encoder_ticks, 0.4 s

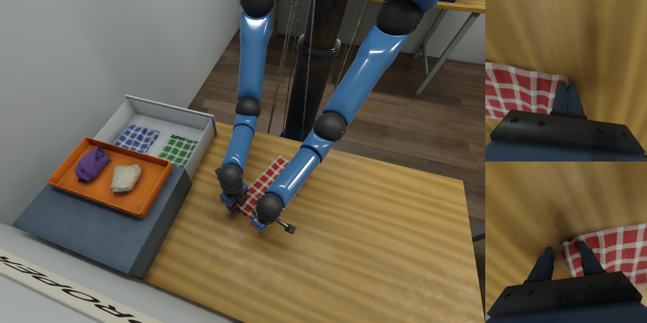R joints -10 30 73 1 -103 -58, 598 -118 25, -1 2 -100, -93 37 2, 49. L joints -19 47 40 6 -90 -93, 632 -2 14, -8 -9 -99, 93 -37 -4, 4. Torso joints 648. Base. Camera 909 60 885, -49 -22 -84, -35 94 -4
1933,2386,2876,2064,875,1391,49,1830,2578,2508,2118,1027,991,4,648,0,0,2048

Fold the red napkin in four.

1933,2386,2867,2064,885,1391,49,1831,2580,2494,2120,1038,988,4,647,0,0,2048
